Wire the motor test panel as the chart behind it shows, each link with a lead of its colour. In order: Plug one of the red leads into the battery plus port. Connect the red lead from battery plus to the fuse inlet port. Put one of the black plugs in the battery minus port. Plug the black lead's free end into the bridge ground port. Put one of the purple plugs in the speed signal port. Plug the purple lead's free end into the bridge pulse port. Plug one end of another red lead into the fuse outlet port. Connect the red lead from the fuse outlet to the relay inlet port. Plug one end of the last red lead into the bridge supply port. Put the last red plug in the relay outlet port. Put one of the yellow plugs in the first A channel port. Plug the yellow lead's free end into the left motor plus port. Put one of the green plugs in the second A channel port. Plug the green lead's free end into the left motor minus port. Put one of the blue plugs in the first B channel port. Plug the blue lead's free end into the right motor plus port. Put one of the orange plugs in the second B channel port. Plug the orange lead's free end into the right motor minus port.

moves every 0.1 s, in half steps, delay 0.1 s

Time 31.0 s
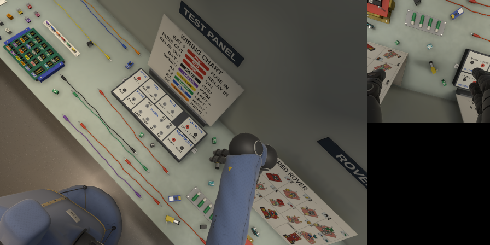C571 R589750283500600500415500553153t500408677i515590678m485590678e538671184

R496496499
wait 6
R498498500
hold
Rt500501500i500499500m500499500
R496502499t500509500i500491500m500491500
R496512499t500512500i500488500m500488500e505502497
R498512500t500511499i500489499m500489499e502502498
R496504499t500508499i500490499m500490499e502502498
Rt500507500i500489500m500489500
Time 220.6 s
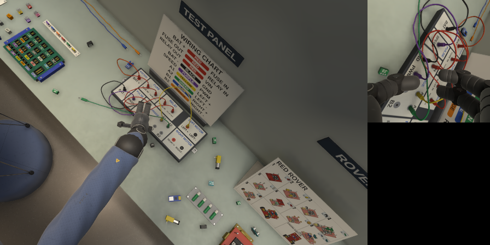C571 R496788345505582557507443582028t500474658i515524660m485524660e433690206

R416496537473408448500e528470546
R414498536475406452500e529472550
R414500536474404456500e533470561
R414504536473402460500
R413514538474402465500
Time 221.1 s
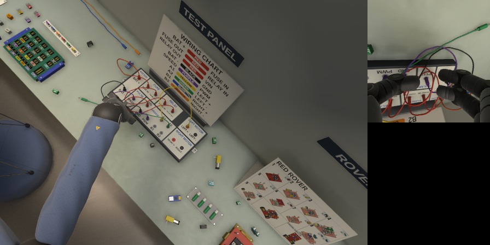C571 R473788354503592539420479556028t500474658i515524660m485524660e440682218

R414524536476400467500e536476586
R414530536475398471500e538474599
R414530536474396475500e537478605
R414532536475396481500e533482612
R414534534476398485500e530484622
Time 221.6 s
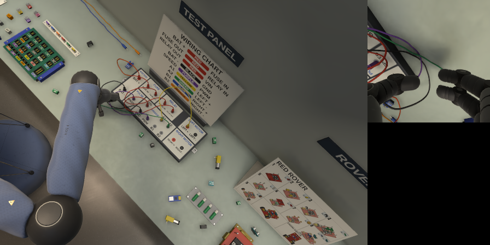C571 R451796363502598519406508467028t500474658i515524660m485524660e450675242

R416534533478400490500e525486623
R427538531481412492500e518494618
R438544525484426497500
R456536518488446498500
R471526511492466498500
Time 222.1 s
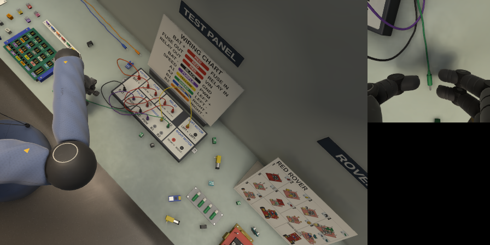C571 R432807370500600502461502408028t500474658i515524660m485524660e456672274

R485512505496482501500
R491504502
hold
hold
R498500500t500502500i500499500m500499500
R498516500500504498500t500506500i500495500m500495500
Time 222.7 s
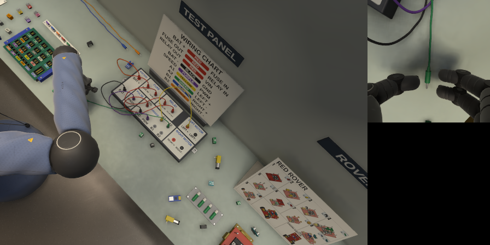C571 R429810371500600499472499404028t500474658i515524660m485524660e457673281

R498534500500506498500
R498538502500504500500i500495500m500495500
R498530500t500503500i500495500m500495500e502520502
R498518500i500495500m500495500e500512500
R498506502t500503500i500495500m500495500e501510496
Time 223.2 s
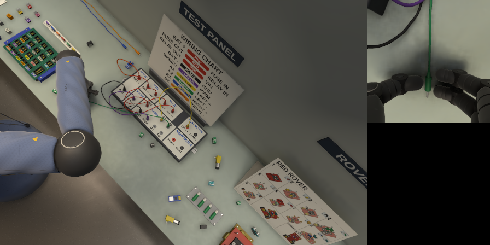C571 R429818371500600499469499405016t500480658i515519660m485518660e457678283

Rt500503500i500495500m500495500e501506496
R498500502t500503500i500495500m500495500
Rt500504500i500495500m500495500
Rt500499500i500495500m500501500
Rt500500499i500499500m500499500
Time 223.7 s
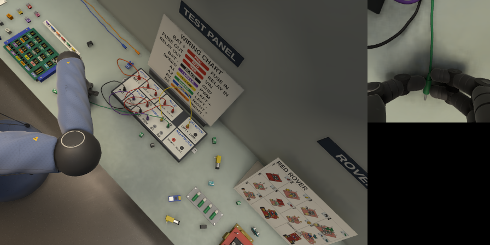C571 R429819371500600499469499405006t500484659i515512660m485512660e457679283

Rt500502499i500498499m500497499
Rt500505498i500497498m500495498
Rt500506498
hold
R498492500
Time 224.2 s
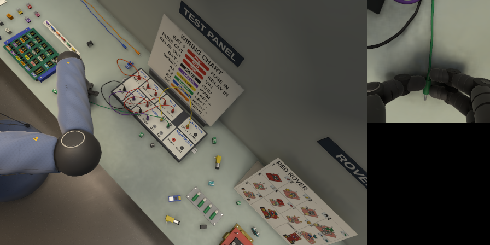C571 R429819371500600499469499405005t500484658i515510660m485511660e457679283

R500484500500502500500
R507474495502510498500
R518464489506524499500
R546460474512548500500e493492407
R573462459518572499500e486500371
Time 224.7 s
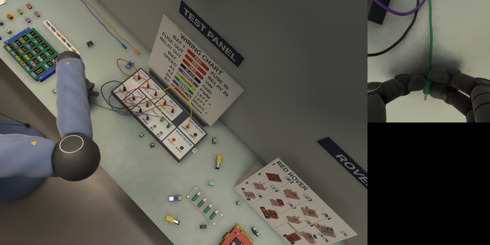C571 R432815370501600502461502408004t500484658i515510660m485511660e457677277

R589464452524588503500e477510353
R591466450525594507500e469522352
R597464449528596512500e460524350
R600464446530598516500e452528356
R602462444531600520500e448526368
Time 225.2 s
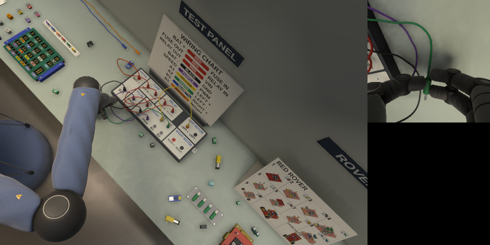C571 R455806358504598521407512465004t500484658i515510660m485511660e450680241

R602464444532600524500e446526378
R604464445535598529500e445526394
R602464444536596533500e446526408
R602466444537592540500e450526421
R602462446539590542500
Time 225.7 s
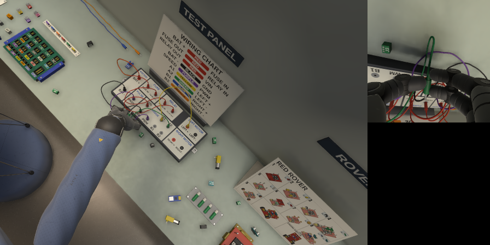C571 R484796344510590543417484554004t500484658i515510660m485511660e436686211

R602464446538588546500
R602464444539586550500
R603466451540582555500
R603470461542580559500e492514490
R603478483541576561500
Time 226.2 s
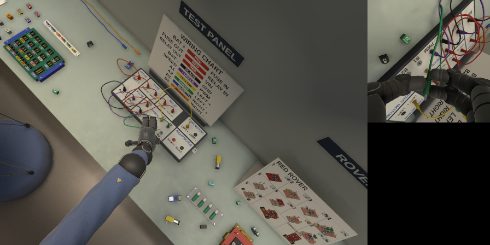C571 R512787329515577562497437578004t500484658i515510660m485511660e427691198

R601488503543570563500
R600498521542566565500
R600502529542562567500
R601504536543560571500
R601506536545556574500
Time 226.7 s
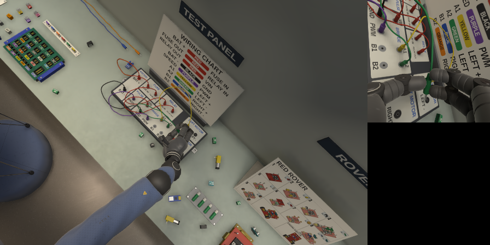C571 R541784330519560578575440528004t500484658i515510660m485511660e433699206

R586518531539546564500e536570578
R566534525531534551500e528568575
R543546520522524535500e519562563
R522556514512514521500e510558553
R508552510506508509500e508550542
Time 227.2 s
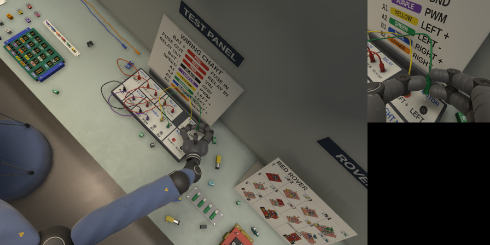C571 R564793337521544587598490481004t500484658i515510660m485511660e441717226

R505538507505506505500
R501520504
R498504502500502500500
hold
hold
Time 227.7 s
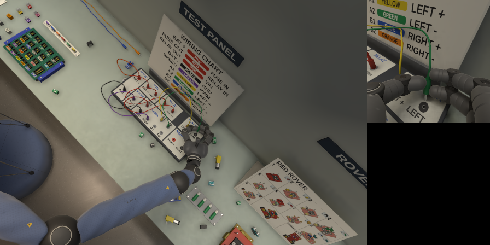C571 R565801338522542588597495478004t500484658i515510660m485511660e441722229

hold
hold
R496500497
R495504493
R496506491500498498500
R496506491
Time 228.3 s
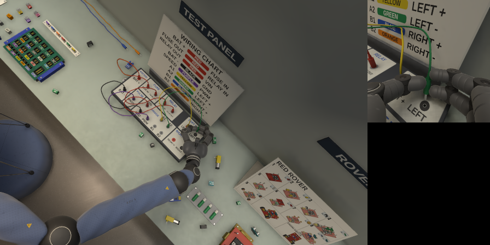C571 R565801337522543588597495478004t500484658i515510660m485511660e441722228

R496508497498500498500
R496508501
R496506501
R496502497
R495498493
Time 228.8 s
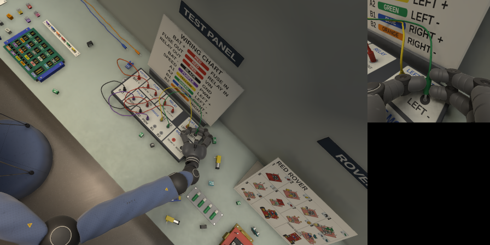C571 R565804336522543588597493478004t500485658i515510660m485511660e441724229

R494496489
R492498486t500503499m500496499
R493498484
R493498482t500505497i500497499m500496498
R495498485496500501500
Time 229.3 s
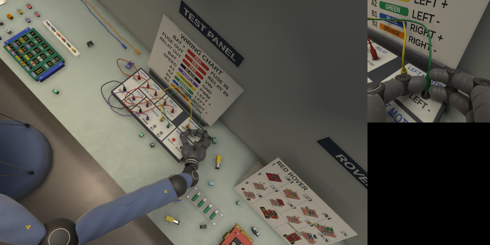C571 R564804334522543588597493478004t500484659i515510659m485511661e440723227

R496502491489500502500
R497504495483500503500
R496508497479498504500
R498508498477498506500
R498512498478500506500
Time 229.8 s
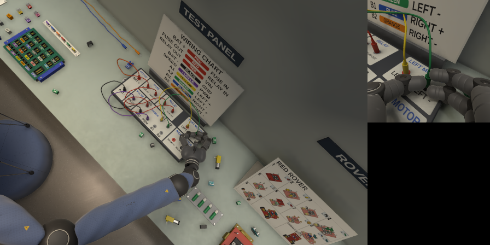C571 R563806331521552583598493479002t500485659i515510659m485507658e441719227

R498518500483500505500
R498520502487500504500
R498518502489500502500
R498516502491500502500
R496514499
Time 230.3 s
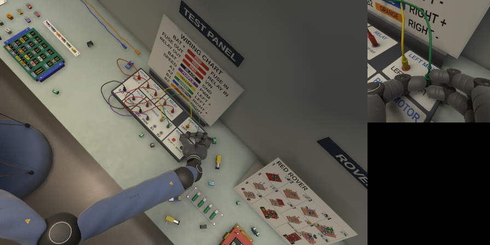C571 R563807331519563575598494480002t500484659i515510657m485507658e445713232

R496506501500500500500
R496496501504502499500
R498490502504500499500e496502499
R497484504502500498500e503496505
hold
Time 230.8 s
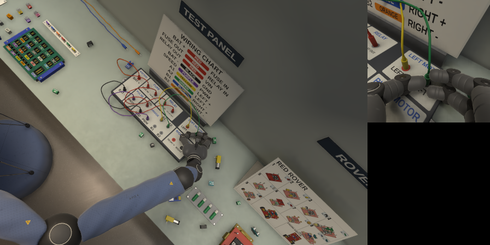C571 R563807331519562576598494480002t500484659i515510658m485507658e444713231

hold
R497488504t500506497i500496499m500498500
hold
R496496501500500500500i500495498
Rt500506497
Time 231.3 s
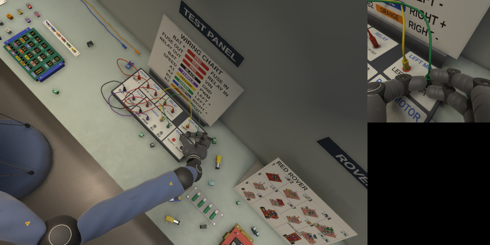C571 R563806331519562576598494480001t500485659i515510660m485506658e444712230

hold
hold
R498496502i500494498m500499500
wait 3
Rt500506497
R498494502t500504497i500496498m500502500
R499490504t500497499i500504499m500510501
R501490504500500498500t500491500i500512500m500517502
Rt500489500i500514500m500518502
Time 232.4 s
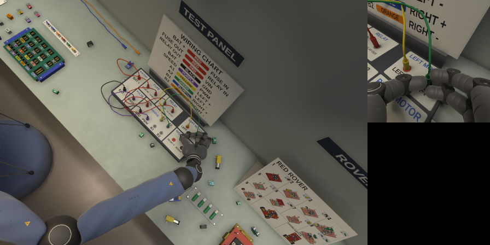C571 R563806331519562576598495480002t500485659i515511660m485507658e444712230

Rm500512501
hold
hold
hold
hold
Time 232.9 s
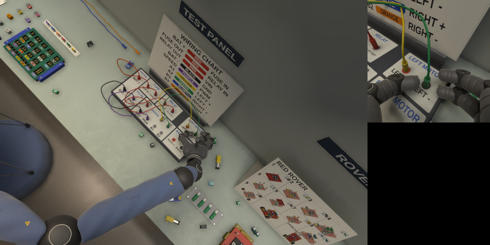C571 R563805331519562576598494480028t500474659i515525660m485524660e444712230

hold
R496492497
R495486493
R493472484
R490456478
R479438473498498500500
R465424471496496497500
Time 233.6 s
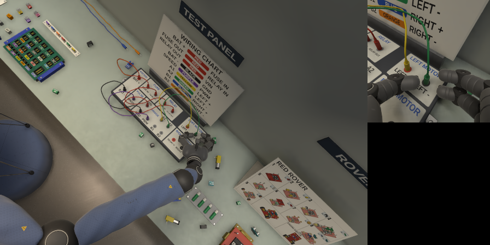C571 R563800328520562576598494480028t500474659i515525660m485524660e442710226

R437424476491494496500
R408434480485492493500e467452428
R387446486481488490500e455454424
R376454490481486490500e458462431
R376464511479484492500
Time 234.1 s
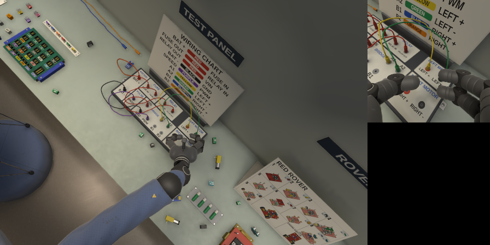C571 R541783321520569570598485487028t500474659i515525660m485524660e429696201

R385470535479484492500
R392486565479484492500
R398492584479484494500
R400494597479482494500e536492546
R403494602479482494500e544486559
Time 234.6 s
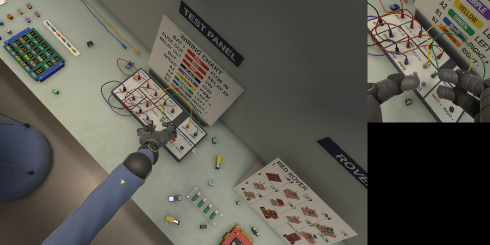C571 R514778332518579559597477502028t500474659i515525660m485524660e428693199

R409494603479482494500e551486573
R418498608479482494500
R431502615479484494500
R442504623480484496500e563492626
R445506626480482496500e563486640
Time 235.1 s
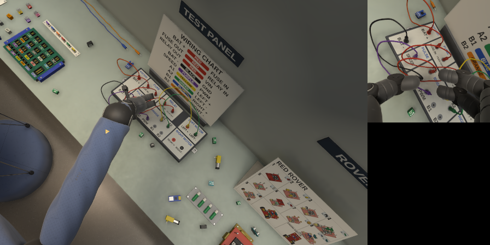C571 R492778360515588546594473522028t500474659i515525660m485524660e441690220

R449506627478482496500e556484651
R450506625478482496500e547488658
R450504623480482496500e538496654
R453506619482484497500
R452506621482484497500
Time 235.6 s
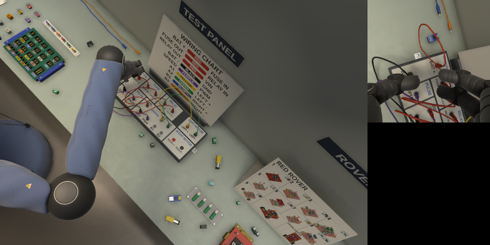C571 R479781394511594531587476542028t500474659i515525660m485524660e455686261

R452506621482484497500
R453506617482482497500
R458514612482482499500e486488660
R469530610484484499500e478496659
R480548606486488499500e469506651
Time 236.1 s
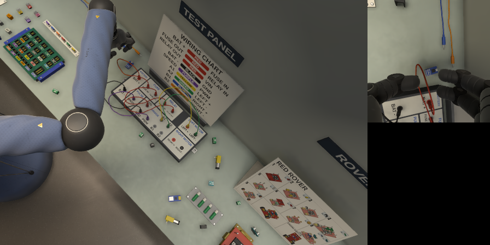C571 R467784425509598517579483559028t500474659i515525660m485524660e456684304

R496568597490490498500e461510639
R505586582492490498500e460512625
R509578561494494499500e465518599
R507562540498496498500
R502552519500498498500
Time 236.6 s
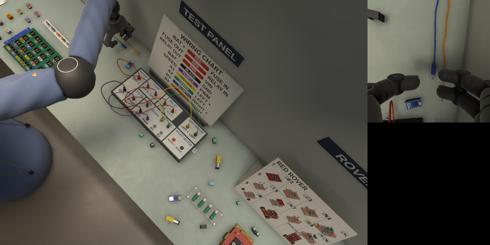C571 R467804450507600506572490568029t500474659i515525660m485525660e445687342

R503526507
R500510500
hold
hold
R502516500503500496500t500503500i500498500m500498500
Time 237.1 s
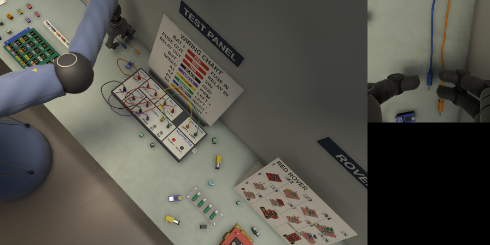C571 R467810452508599507572490569029t500474659i515525660m485525660e445690344

R506534499503500494500t500506500i500495500m500495500
R505538497503500496500
R502528498t500504500i500495500m500495500
R500518500t500503500i500495500m500495500
R498508502i500495500m500495500
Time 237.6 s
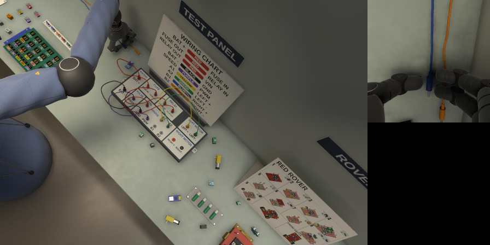C571 R469818451510599509572487569018t500480659i515520660m485520660e445695343

Rt500502500i500495500m500495500
R496502499t500503500i500495500m500495500
Ri500495500m500495500
R498500500t500503501i500495500m500499500
Rt500498501i500495500m500501500
